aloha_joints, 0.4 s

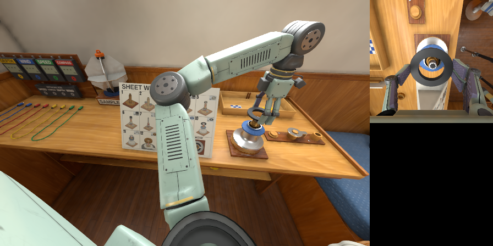R joints -42 112 70 92 66 107 14, 705 -69 1042, 0 0 -100, -94 -34 0, 90. Torso joints 603. Base. Camera 232 35 1338, 67 31 -67, 42 -91 0
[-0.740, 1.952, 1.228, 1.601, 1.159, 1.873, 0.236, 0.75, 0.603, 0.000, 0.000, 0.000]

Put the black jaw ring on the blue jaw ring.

[-0.744, 1.943, 1.232, 1.619, 1.163, 1.864, 0.227, 0.70, 0.602, 0.000, 0.000, 0.000]
